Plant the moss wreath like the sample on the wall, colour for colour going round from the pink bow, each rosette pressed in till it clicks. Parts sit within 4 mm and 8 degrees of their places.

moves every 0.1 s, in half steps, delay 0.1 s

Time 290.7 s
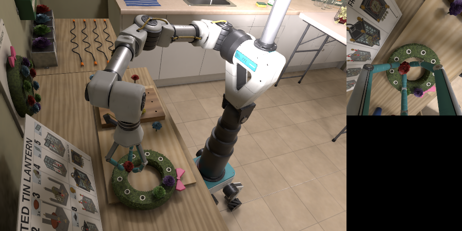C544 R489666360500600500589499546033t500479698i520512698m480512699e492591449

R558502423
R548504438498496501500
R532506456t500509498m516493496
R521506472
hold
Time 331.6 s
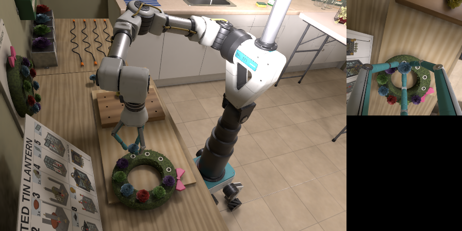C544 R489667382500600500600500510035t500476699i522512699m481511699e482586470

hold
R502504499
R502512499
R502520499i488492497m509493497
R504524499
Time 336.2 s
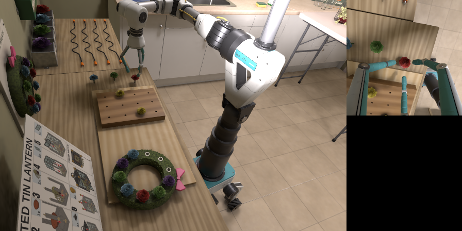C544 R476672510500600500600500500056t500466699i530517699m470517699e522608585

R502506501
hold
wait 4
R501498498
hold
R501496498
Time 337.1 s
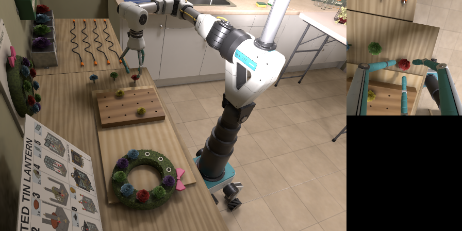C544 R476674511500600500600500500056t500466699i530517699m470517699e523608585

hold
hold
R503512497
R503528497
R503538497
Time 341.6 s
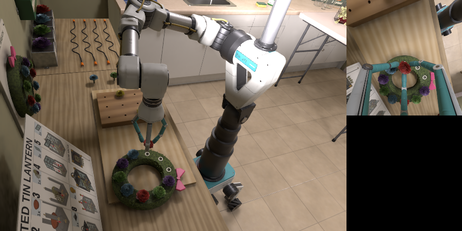C544 R501666387500600500586500449034t500476698i521511699m480511698e482582473

hold
hold
Rt500509498i489492496m511493497
Rt500510498i487491496m513492497
Rt500512497i484490495m515491495
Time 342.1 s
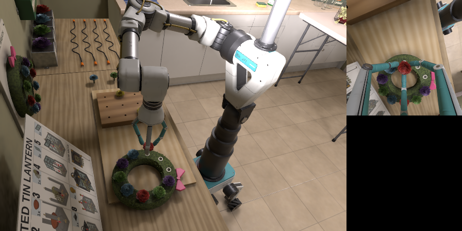C544 R502667386500600500586500449037t500476698i522512699m478511699e482583472

hold
Rm516492495
R502504501
R502510501
R502520501
R504524499
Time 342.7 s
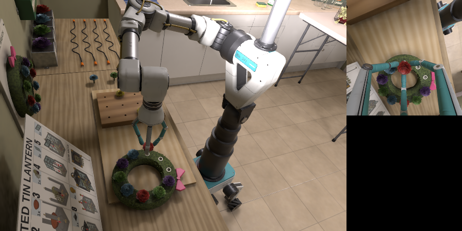C544 R502668386500600500586500449037t500475699i523512699m478511699e482583472

R504528499
R504528499t500512497m517493495
R504526499
R502524499
R502520499
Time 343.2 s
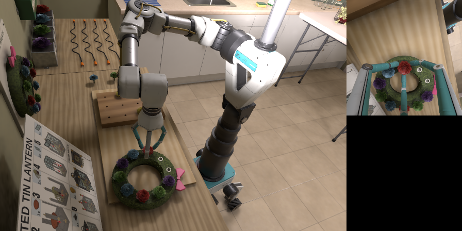C544 R502674386500600500586500449038t500475699i523512699m478511699e482586472

R502516499
R502512501
hold
hold
R502502499t500509498i486493496m513495497
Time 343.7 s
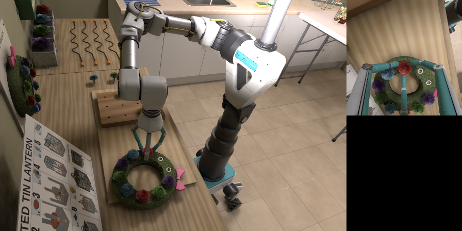C544 R502676386500600499586500449037t500475698i523512699m478512699e482587471

R502494499t500503499i495498499m504498499
R504480499t500499500i501500500m499500500
R502464506t500498500i501500500m499500500
R491446529501492502500t500498500i501500500m499501500
R477438562501484502500t500498500i502501500m499501500
R461452595500478500500t500494500i505504500m494504500e482476602
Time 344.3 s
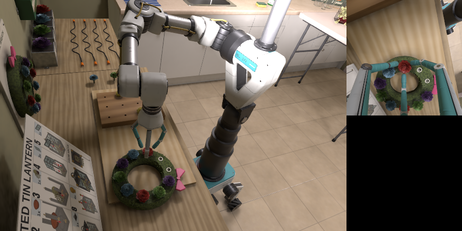C544 R501671387500600500587500450041t500473698i525512699m477512699e482585473

R453474618500476500500t500494500
R447490628500474500500t500495501i503503500m496503500
R448496632502474499500i501502500
R446496632502474499500
R446498632502474499500
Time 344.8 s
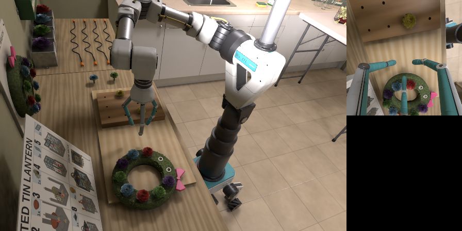C544 R491666411500600499594500466055t500466699i530516699m471516699e478583499

R446498632502472499500
R448498632502472499500e521520635
R447498630502474499500e529520633
R448498632502474501500e536522629
R448498632501474502500e545522625
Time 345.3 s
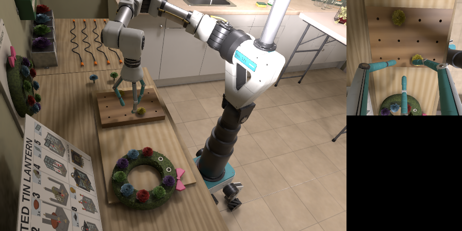C544 R479665439500600499599500485055t500466700i530517699m471516699e481587528

R446498632501472502500
R446498632502474499500
R446496630502474499500
R448498632502474499500
R448500632501474502500e563528589
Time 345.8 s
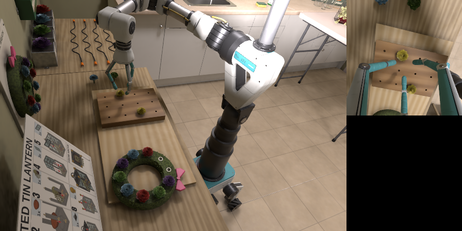C544 R467665467500600499600500505055t500466700i530517699m471516699e491592553

R446502632501472502500
R446504630501472502500
R448512625502474499500
R454518614502476499500
R463524595502480501500
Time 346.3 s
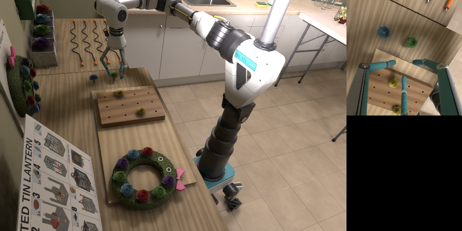C544 R455667495500600499597500524055t500466700i530517699m471516699e504599570

R472528574502484501500
R483526546501490502500
R490522523
R498514509
hold
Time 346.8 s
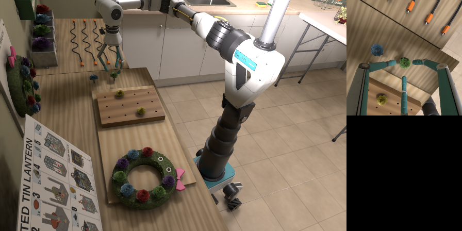C544 R449673510500600499594500534055t500466700i530517699m471516699e510603575

hold
hold
R503512497
R503528497502500499500
R504538499
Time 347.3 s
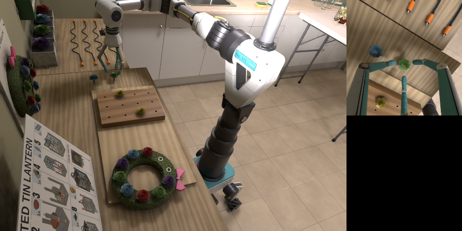C544 R448675511500600500594500534055t500466700i530517699m471516699e510603576

R502536499t500503500i498499500m502499500
R502524499t500508500i493496500m507497500
R502512499t500512500i490494500m510495500
Rt500512500i490494500m510495500
Rt500505500i495497501m504497501
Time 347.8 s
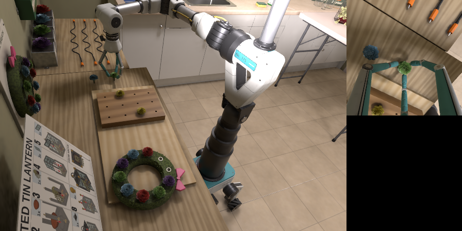C544 R448681510500600500594500534039t500475700i523513699m478513699e509604575

Rt500504498i494496498m505496498
Rt500509496i487492495m512492495
Rt500513495i482490493m518489493
Ri483491494m517490494
hold
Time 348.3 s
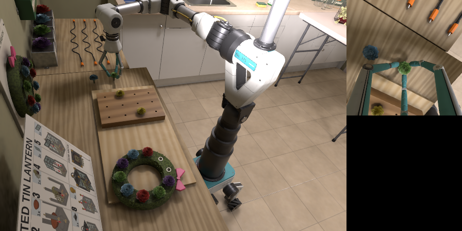C544 R448681511500600500594500534035t500477698i521512699m479512699e509604575

Rt500511497
R503490497
R505474497
R510450485500498500500
R520424466500492500500i485491495m516492495
R533414437500488500500
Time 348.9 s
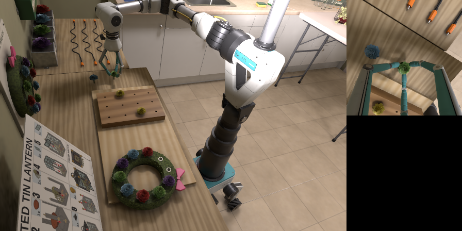C544 R449678510500600500594500535033t500478698i520512699m479511698e509603575

R546418409500486500500e470470471
R558436390500484500500e462466458
R565454379500484500500e454466450
R568472374500484500500e449470441
R568484372500484500500e447470433
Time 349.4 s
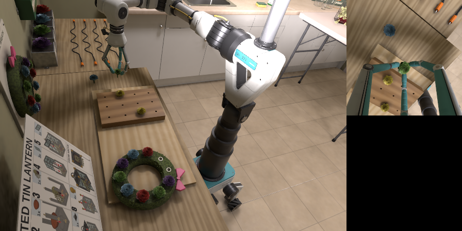C544 R458663492500600500590500544033t500478698i520512699m480512698e502597568

R570490372500484500500e446472427
R570494372499484498500e446472419
R570496372498484499500e448474412
R570498372498484499500e450474406
R570498372498484501500e454472396
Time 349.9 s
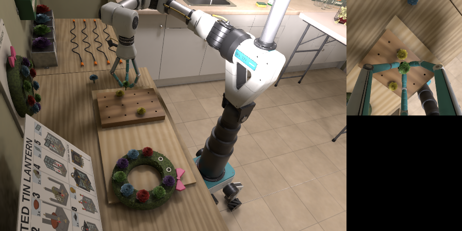C544 R472661465500600501584500554033t500478698i520512699m480512698e490590551

R570498372500484500500i484492495m516493495
R570498372500484500500
R570496372500484500500
R570498372498484501500
R570498372498484499500e483482372
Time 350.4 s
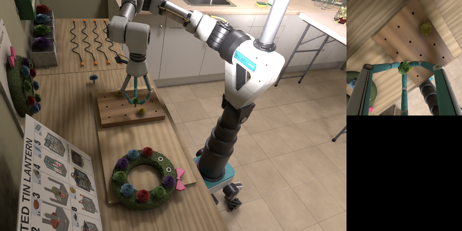C544 R486661438500600501577500564033t500479698i520512699m480512698e480584525

R570498372498484499500e490488368
R568498372498484501500e498486368
R570502372498484501500
R568502372498484501500
R567506377498484501500
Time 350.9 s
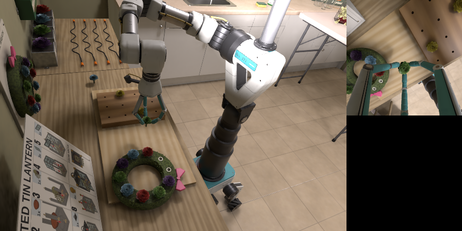C544 R500662411500600501569500572033t500479698i520512699m480512698e478581495

R564508382498484501500
R557514396498486501500
R548518415500490500500t500509498i483493495m516492495
R536520439498492501500
R521520463
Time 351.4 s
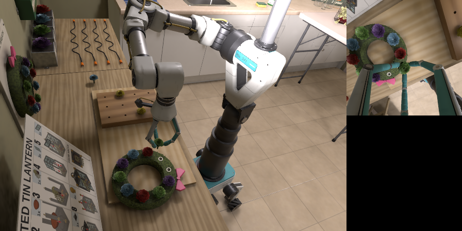C544 R512664387500600501561500579033t500479698i520512699m480512698e483583470

R512516482498498501500
hold
R503502497
hold
hold
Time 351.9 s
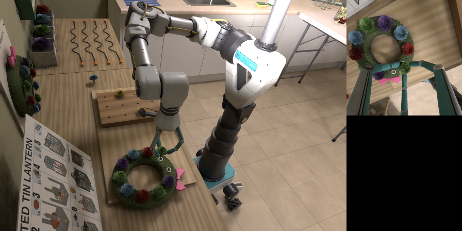C544 R515667382500600500559500581035t500478699i521513699m479513699e485585465

hold
R502504499
R504512501
R504520501
R504524501
R504528499
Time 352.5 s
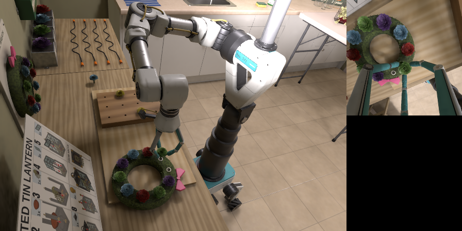C544 R515670382500600500559500581036t500477699i521513699m479513699e485585465

R504528499
R502526499
R502524499
R502520499
R504516499
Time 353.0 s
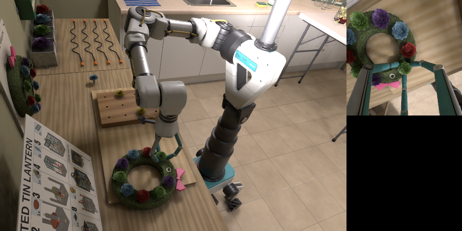C544 R515675382500600500559500580036t500476699i521513699m479513699e484589464

R502514501
hold
R502512501
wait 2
R502504501t500506499i491495498m509496498e501496498
R502496501t500499500i500500501m500500501
